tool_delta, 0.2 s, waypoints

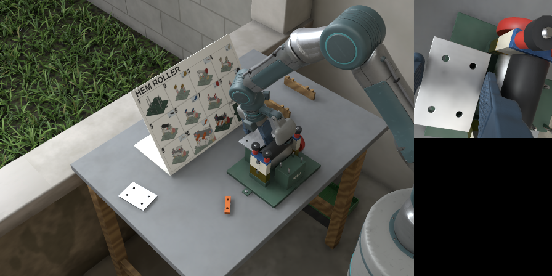R 154 1085 1049, 30 95 11, 69 -14 -72, 66. Base. Camera 1189, -2 72 70, 100 3 0

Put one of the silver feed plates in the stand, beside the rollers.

R499500502500500500510 B500500500
